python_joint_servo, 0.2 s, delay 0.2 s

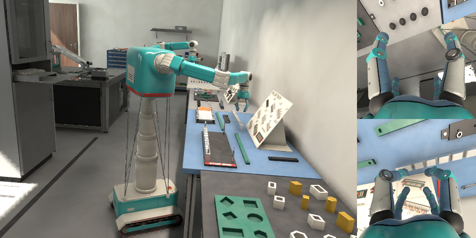R joints 62 56 -57 78 80 -89 26, 535 -348 131, 0 0 -100, 99 11 0, 47, tips 0 -30 123, 31 0 123, 0 30 123, -30 0 123. L joints 80 72 -62 97 -81 98 -47, 470 340 296, 0 0 -100, 0 -100 0, 126, tips 0 73 123, 73 0 123, 0 -73 123, -73 0 123. Torso joints 482. Base. Camera -560 -1883 559, 37 89 -27, 93 -37 6
right.servo_j([1.076, 0.971, -0.988, 1.363, 1.390, -1.552, 0.454])
right.gripper.move(0.047)
right.move_thumb(0.000, -0.030, 0.123)
right.move_index(0.031, 0.000, 0.123)
right.move_middle(0.000, 0.030, 0.123)
right.move_ring(-0.030, 0.000, 0.123)
left.servo_j([1.398, 1.259, -1.083, 1.694, -1.410, 1.715, -0.814])
left.gripper.move(0.126)
left.move_thumb(0.000, 0.073, 0.123)
left.move_index(0.073, 0.000, 0.123)
left.move_middle(0.000, -0.073, 0.123)
left.move_ring(-0.073, 0.000, 0.123)
torso.move(0.482)
base.move(0.000, 0.000, 0.000)

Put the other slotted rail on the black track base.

right.servo_j([1.077, 0.971, -0.988, 1.366, 1.389, -1.552, 0.458])
right.move_index(0.030, 0.000, 0.123)
right.move_ring(-0.031, 0.000, 0.123)
left.servo_j([1.398, 1.259, -1.083, 1.690, -1.410, 1.715, -0.817])
base.move(0.010, -0.008, 0.183)
